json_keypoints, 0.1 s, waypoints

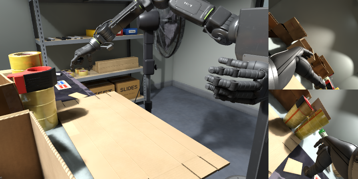R 558 -598 900, 21 -17 -96, 98 5 21, 45, tips 13 0 101, 12 79 102, 5 36 63, -8 34 56, -18 33 50. L 504 83 1027, 47 -86 17, -88 -47 4, 81, tips 13 10 103, 18 -89 104, 3 -90 105, -11 -90 102, -24 -88 86. Camera 828 318 1114, -49 -81 -33, -85 52 -2
{"right": {"points": [531.8, -577.0, 1015.1, 525.9, -599.5, 893.0, 589.2, -596.2, 906.6], "thumb": [12.7, 0.1, 101.2], "index": [12.3, 78.7, 102.2], "middle": [5.0, 36.4, 62.6], "ring": [-8.4, 33.6, 55.7], "little": [-18.3, 32.8, 50.3]}, "left": {"points": [447.1, 187.1, 1006.8, 459.6, 59.5, 1029.0, 548.1, 107.2, 1025.4], "thumb": [12.6, 10.3, 103.3], "index": [17.8, -89.0, 104.3], "middle": [3.4, -89.5, 105.3], "ring": [-10.6, -90.1, 102.1], "little": [-23.6, -87.9, 85.7]}}

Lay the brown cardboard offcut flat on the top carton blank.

{"right": {"points": [531.7, -575.8, 983.7, 526.1, -599.6, 861.8, 589.5, -596.2, 875.6], "thumb": [12.6, 0.0, 101.1], "index": [12.0, 79.0, 102.5], "middle": [5.0, 36.4, 62.7], "ring": [-8.5, 34.3, 55.1], "little": [-18.1, 32.9, 50.4]}, "left": {"points": [447.2, 187.1, 975.8, 459.7, 59.6, 998.1, 548.2, 107.2, 994.6]}}
